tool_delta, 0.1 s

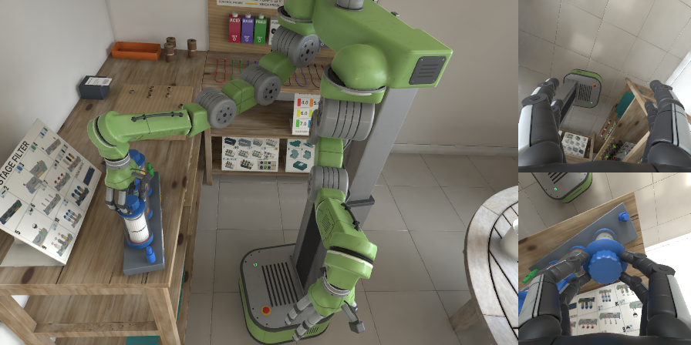R -319 740 641, 0 100 0, -28 0 -96, 43, tips 18 -29 146, 18 30 146, -18 30 147, -18 -29 147. L 200 743 327, 0 100 0, -92 0 -40, 126, tips 18 74 147, 18 -74 147, -18 -74 147, -18 74 147. Base. Camera 965, 5 68 73, 100 -8 0

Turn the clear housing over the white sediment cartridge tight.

R500500500500500448499t500500500i500500500m500499500r500500500 L500500500 B500500500
